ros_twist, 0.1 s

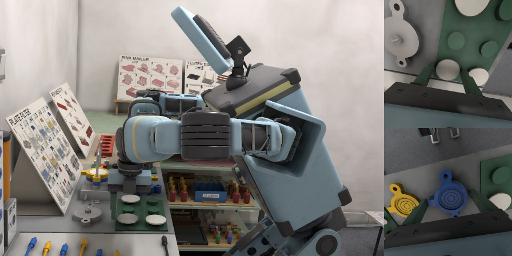R 410 -36 25, 0 0 -100, -1 100 0, 101. L 457 213 29, 0 0 -100, -100 0 0, 65. Base. Camera 467 1206 484, -16 -97 -20, -99 14 9

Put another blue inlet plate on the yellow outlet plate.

right_twist: {linear: {x: 0.000, y: 0.000, z: 0.000}, angular: {x: 0.00, y: 0.00, z: 0.00}}
right_gripper: {position: 0.080}
left_twist: {linear: {x: -0.002, y: 0.001, z: -0.003}, angular: {x: 0.00, y: 0.00, z: 0.00}}
left_gripper: {position: 0.052}
cmd_vel: {linear: {x: 0.000, y: 0.000}, angular: {z: 0.00}}
